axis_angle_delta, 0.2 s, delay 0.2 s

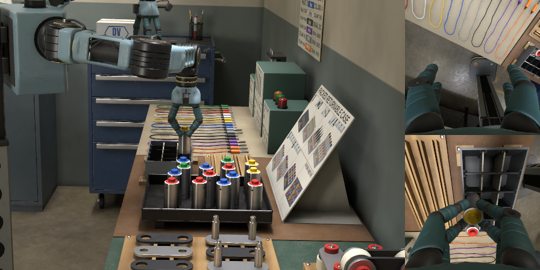R 420 -243 126, 0 0 -100, -90 43 0, 9, tips 19 -11 130, 19 14 130, -19 16 130, -19 -14 130. L 465 173 337, 0 0 -100, 0 -100 0, 112, tips 19 66 131, 19 -66 131, -19 -66 131, -19 66 131. Base. Camera -364 -1911 603, 43 86 -26, 90 -44 3

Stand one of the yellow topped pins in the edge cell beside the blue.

right position: 0.0 0.0 -4.2; rotation: 0.21 -0.98 0.02 0.2; gripper: 0.0; thumb: -0.1 1.1 -0.5; index: 0.0 -1.6 -0.8; middle: 0.0 -1.8 -0.8; ring: 0.0 1.8 -0.8
left position: 0.0 0.0 0.0
base: 0.0 0.0 0.0
